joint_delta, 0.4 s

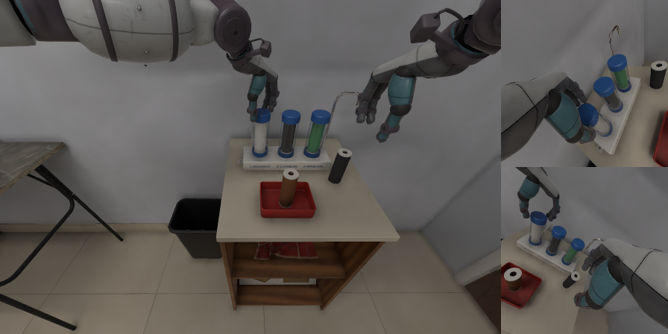R joints -10 107 65 129 79 -76 60, 633 -307 255, 0 1 -100, 100 -6 0, 59, tips 21 18 153, 30 97 154, 6 97 155. L joints 148 26 -106 91 93 -51 30, 825 -76 208, -2 0 -100, -77 63 1, 65, tips 22 -15 153, 30 -101 155, 6 -101 154. Torso joints 284. Base. Camera 261 -5 462, 76 -5 -65, -6 -100 0

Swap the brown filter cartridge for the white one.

R500498500501499500499501t500500500i500500500m500500500 L484452539528297267982499t500500500i500500500 B500500500
